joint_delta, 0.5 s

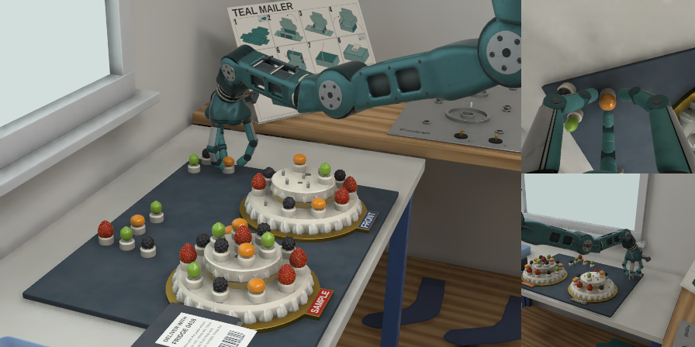R joints 8 61 35 -16 -59 -155, 716 -112 41, 0 0 -100, -87 49 0, 36, tips 0 -26 152, 22 13 152, -23 13 153. Torso joints 631. Base. Camera -253 1100 684, 54 -74 -40, -81 -59 1

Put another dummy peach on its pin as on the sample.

R500501496500503500490t500504500i496498500m505497500 B500500500
